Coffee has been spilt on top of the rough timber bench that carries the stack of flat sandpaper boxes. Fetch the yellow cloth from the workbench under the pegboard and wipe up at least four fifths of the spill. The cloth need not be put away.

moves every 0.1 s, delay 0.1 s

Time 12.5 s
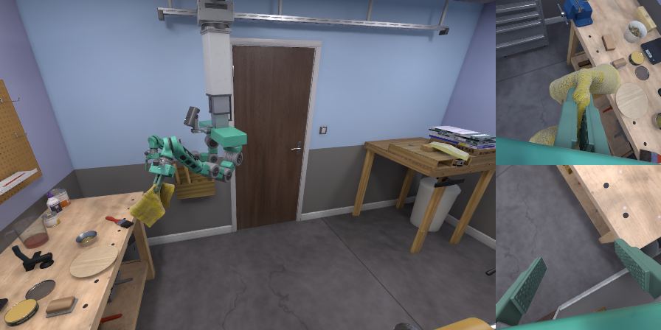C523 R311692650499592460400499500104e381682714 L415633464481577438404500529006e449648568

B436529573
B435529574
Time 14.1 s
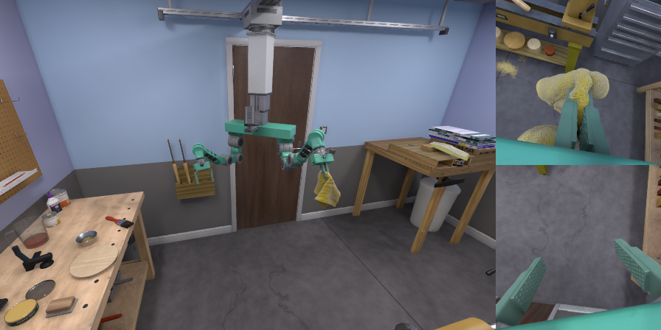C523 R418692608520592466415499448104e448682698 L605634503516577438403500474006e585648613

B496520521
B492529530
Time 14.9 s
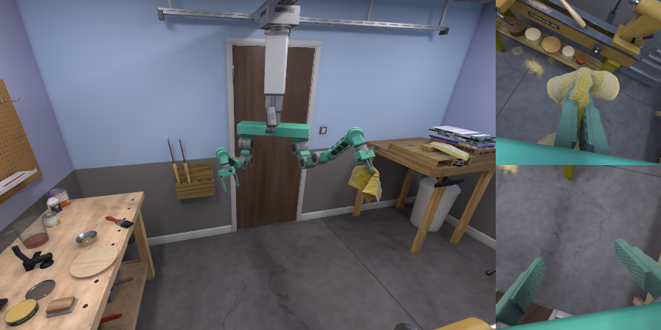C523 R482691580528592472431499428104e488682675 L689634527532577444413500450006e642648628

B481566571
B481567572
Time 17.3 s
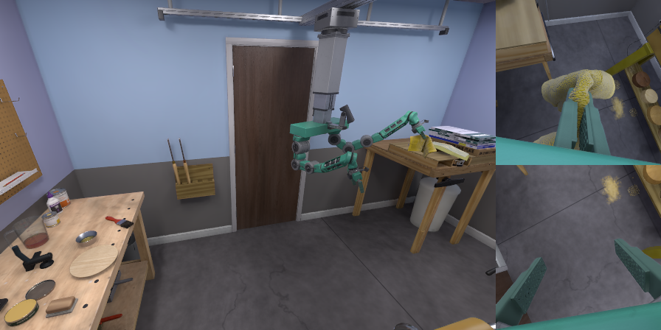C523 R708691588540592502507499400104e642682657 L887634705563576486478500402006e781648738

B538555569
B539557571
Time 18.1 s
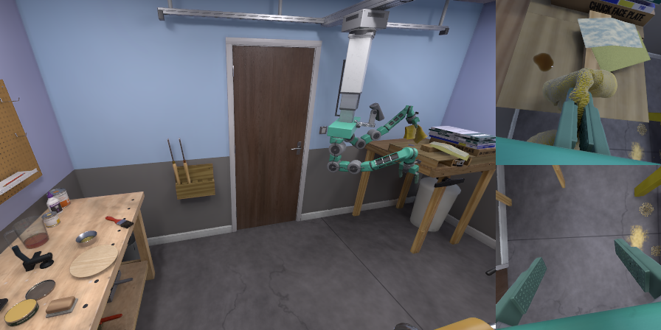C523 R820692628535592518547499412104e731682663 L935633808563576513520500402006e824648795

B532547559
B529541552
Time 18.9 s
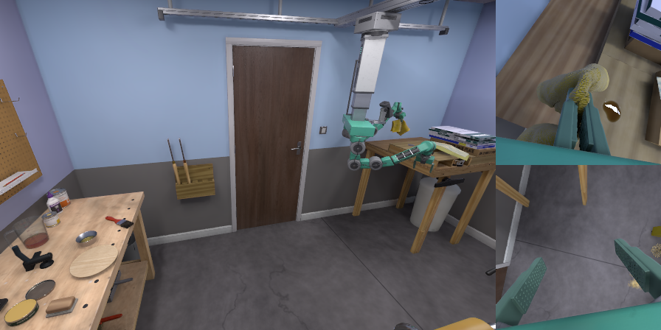C523 R871691669530592526566499425104e776682682 L941633870558576527542500409006e836648832

hold
hold
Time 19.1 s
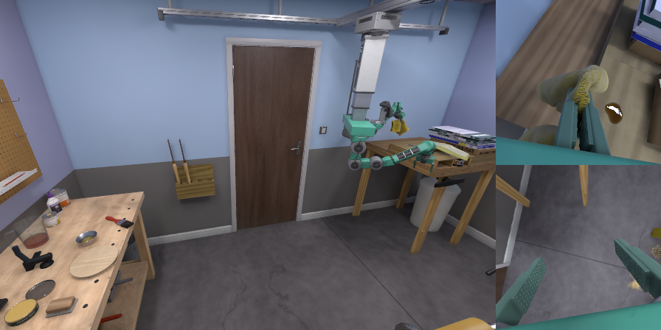C523 R870692669530592526566499425104e776682682 L941633870558577527542500409006e836648832

hold
hold
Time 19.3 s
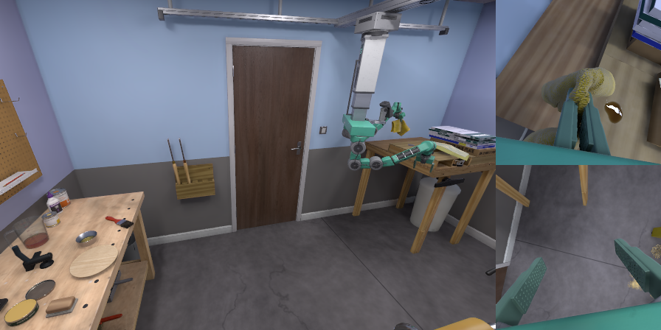C523 R870692668531592526566499425104e776682682 L941633870558577527542500409006e836648832

hold
hold
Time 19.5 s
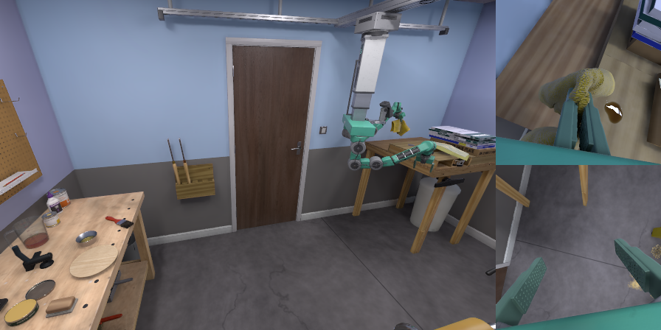C523 R870692668530592526566499425104e776682682 L941633870558577527542500409006e836648832

hold
hold
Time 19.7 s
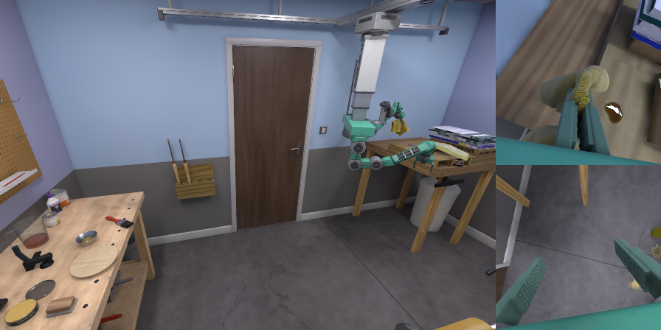C523 R870692668530592526566499425104e776682682 L941633870558577527542500409006e836648832

hold
hold
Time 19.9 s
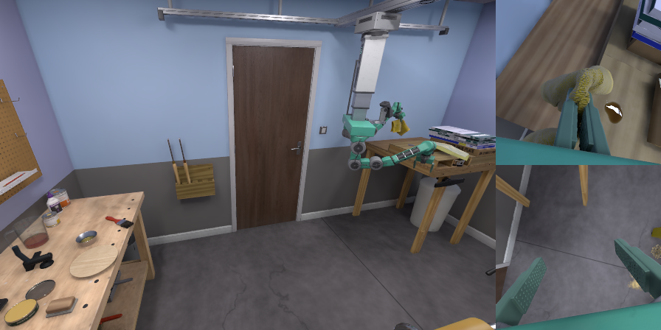C523 R870692668530592526566499425104e776682682 L941633870558577527542500409006e836648832

hold
L504506491500501500500
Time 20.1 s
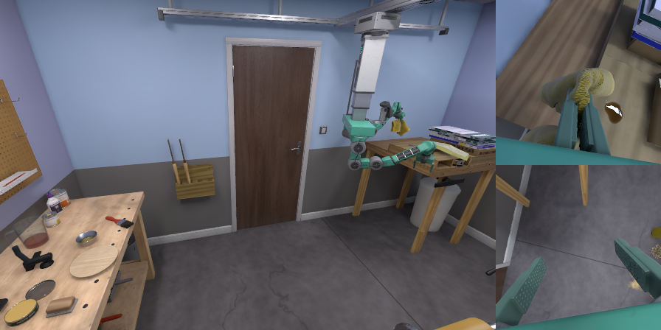C523 R870692669531592526566499425104e776682682 L941633870558577527542500409006e836648832

L509512480500502500500
L515521467500503500500
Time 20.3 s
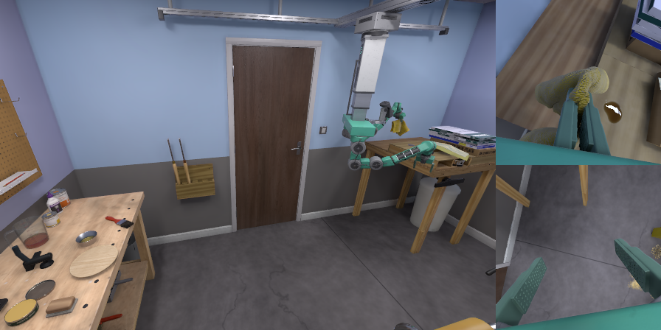C523 R870692669530592526566499425104e776682682 L942636867559577526541500409006e836649830

L519525460500504499500
L522531455500505499500
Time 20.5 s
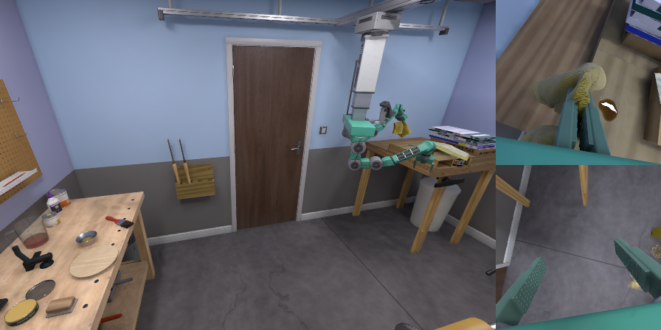C523 R871692669530592526566499425104e776682682 L946641859560576525538500408006e837653827

L523533453500505499500
L522536454500505499500
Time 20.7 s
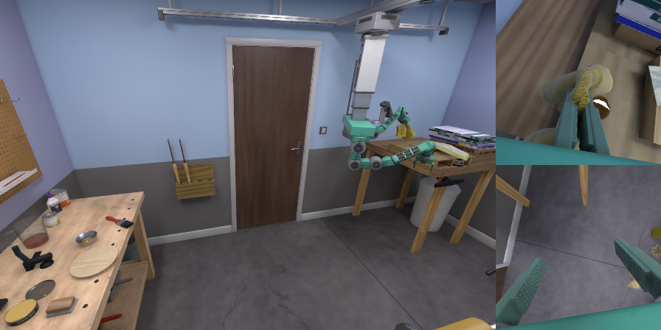C523 R870692669530592526566499425104e776682682 L952649847561576522534500406006e838657823

L520538457500505499500
L516543464500506499500
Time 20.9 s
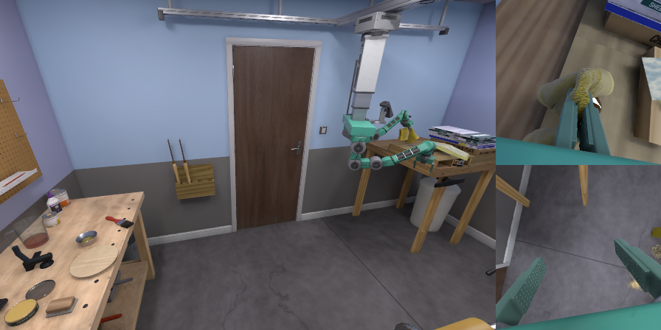C523 R871691668530592526566499425104e776682682 L955655841562576521532500405006e839662819

L513547471500506499500
L508551481500505499500
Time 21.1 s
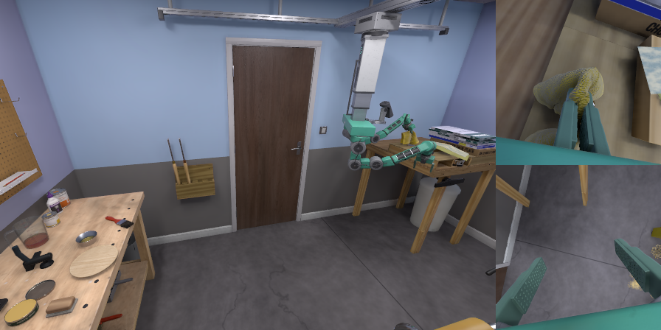C523 R871692668530592526566499425104e776682682 L958666834564575518527500404006e838668817

L505551489500505499500
L502545495500505499500
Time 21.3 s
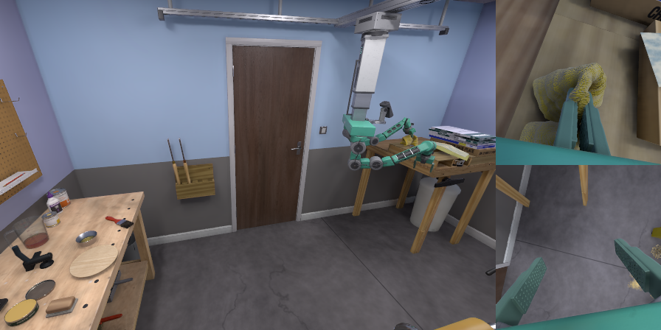C523 R871691668530592526566499425104e776682682 L958674832564575516525500403006e836674816

L501536497500504499500
L501529496
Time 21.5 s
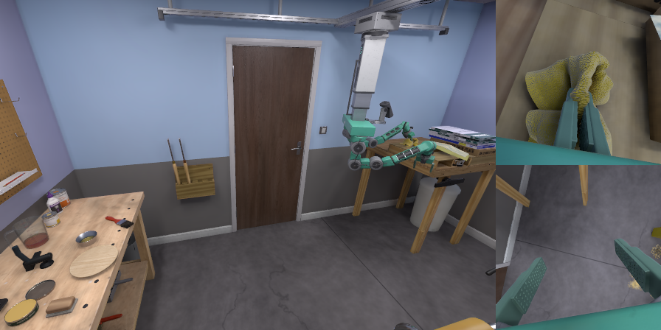C523 R870692669530592526566499425104e776682682 L959682832565574514522500402006e834679816

L503526495
L513518493
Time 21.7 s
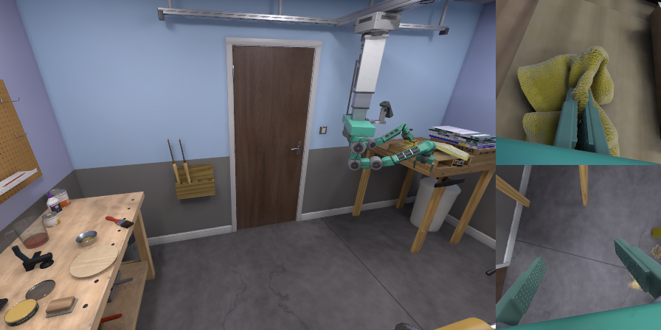C523 R871691669531592526566499425104e776682682 L959686830566574514522499402006e833682815

L524513494
L533509499
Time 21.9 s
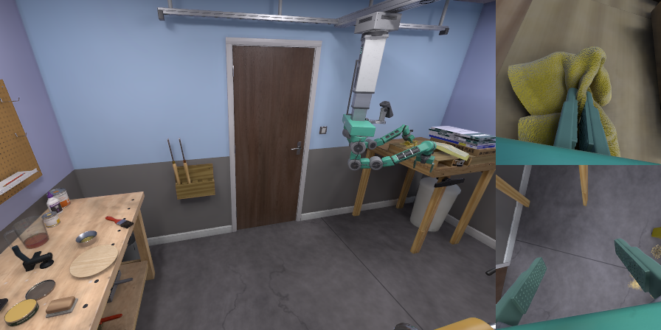C523 R871692669531592526566499425104e776682682 L965687829566574514522500402006e836680815

L535508506500501501490
L530509516
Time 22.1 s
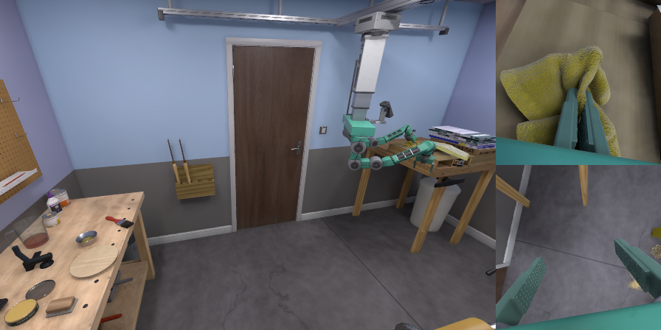C523 R871692668531592526566499425104e776682682 L972687831566574514521500402006e840674815

L520509523
L499508524
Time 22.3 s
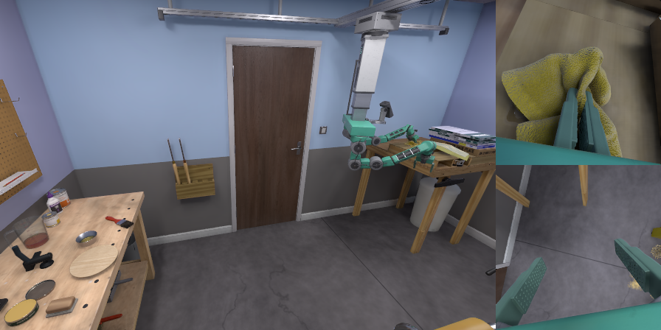C523 R871691668531592526566499425104e776682682 L975687835566574513521499402006e843669817

L479509519
L465510511
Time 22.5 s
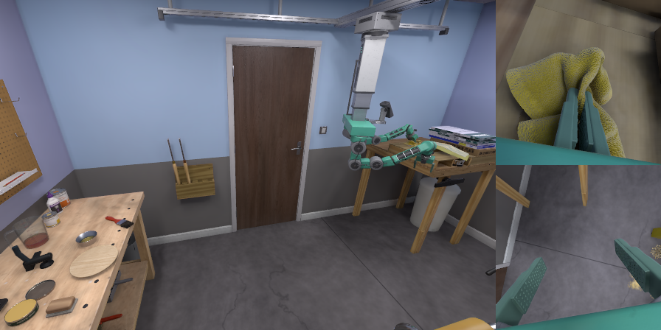C523 R871691669531592526566499425104e776682682 L970687838567573514521499402006e841672819

L460509503
L461509495
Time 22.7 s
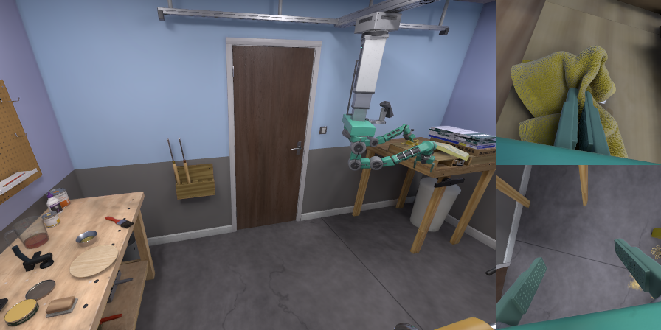C523 R871691669531592526566499425104e776682682 L965687838567573514521500402006e836679819

L463509489
L469509480
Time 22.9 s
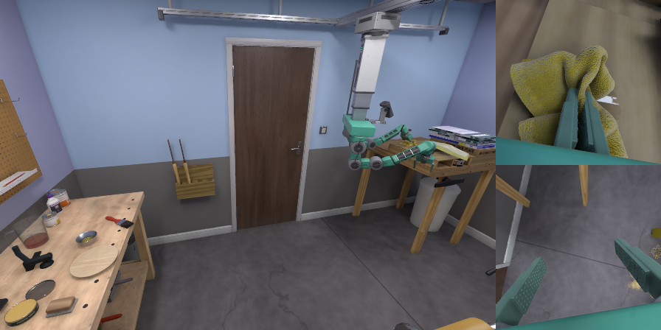C523 R871691669531592526566499425104e776682682 L958687837567573514521500402006e832684818

L477509472
L496509469
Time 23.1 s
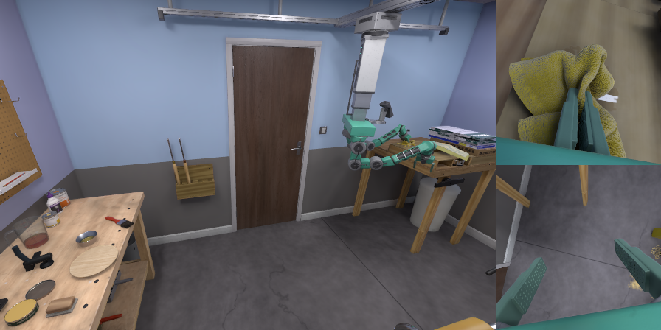C523 R871692669530592526566499425104e776682682 L953687831567573515521500402006e829687816

L514509473
L528508481
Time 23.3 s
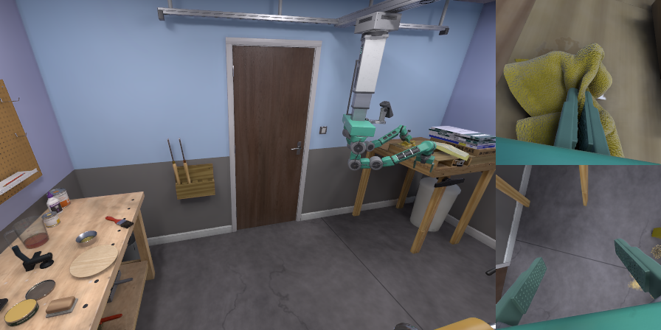C523 R871692669531592526566499425104e776682682 L957687826566574515521500402005e830686814

L535508491
L537508501
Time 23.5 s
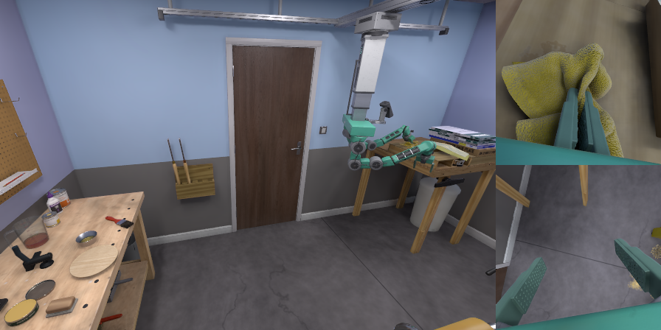C523 R871692669531592526566499425104e776682682 L962687825566574514521500402005e835681813

L536508509
L532508518
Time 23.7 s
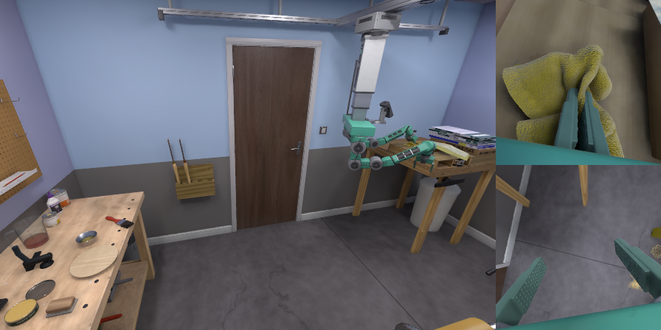C523 R871691668531592526566499425104e776682682 L969687826566574514521500402005e840675814

L526508525
L516508532
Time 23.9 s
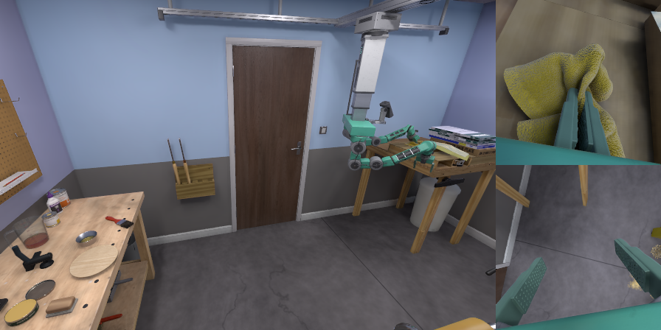C523 R871691668531592526566499425104e776682682 L976687831566574513521499402005e843669816

L506508538
L496508540
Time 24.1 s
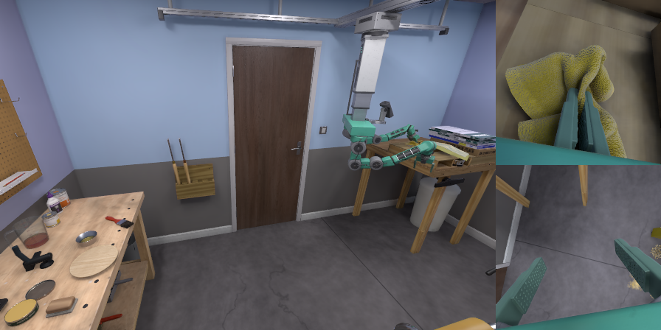C523 R871691668531592526566499425104e776682682 L977687838566574513521499402006e844667819

L489507541
L484505540
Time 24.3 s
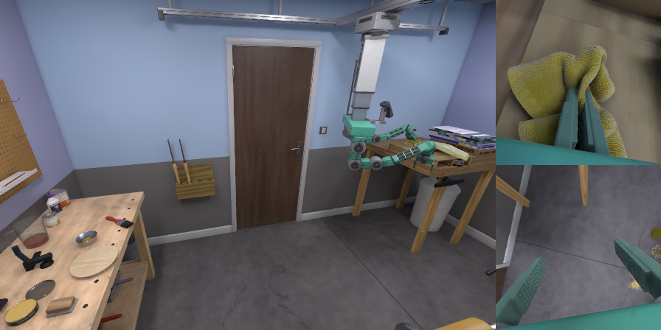C523 R871691668531592526566499425104e776682682 L975687846566574513521499402006e843668822

L481503541
L476498546500498502500e489506519
